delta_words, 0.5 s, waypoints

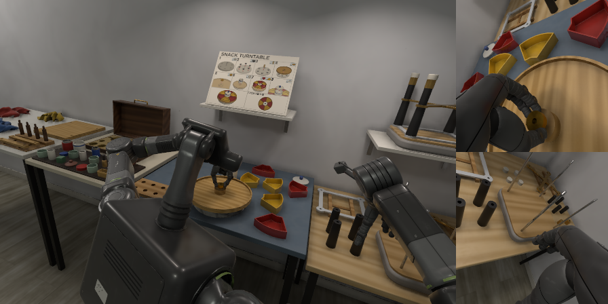R 416 399 498, 0 100 0, 91 0 41, 96, tips 15 -12 123, 21 106 124, 4 106 125, -13 107 122, -28 104 102. L 11 503 899, 0 100 0, -98 0 -20, 21, tips 17 -26 124, 23 -62 125, 6 -63 125, -10 -43 56, -22 -42 51. Base. Camera 594, 3 37 93, 100 -8 0

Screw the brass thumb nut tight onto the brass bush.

R right 1t500500500 L near 2 cw 63 close 15t502467487i497518493m500517492r500501500l500500500 B500500500
